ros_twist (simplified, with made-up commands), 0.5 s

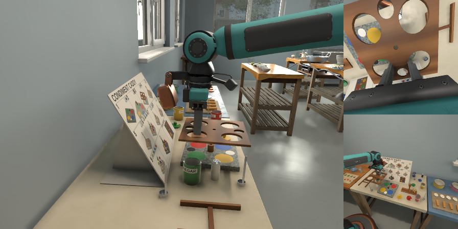R 564 -72 158, 0 1 -100, -4 100 1, 36. Camera 503 576 408, 20 -93 -31, -98 -21 1

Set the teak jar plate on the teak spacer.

twist: {linear: {x: 0.016, y: -0.198, z: -0.103}, angular: {x: 0.00, y: 0.00, z: 0.01}}
gripper: {position: 0.026}
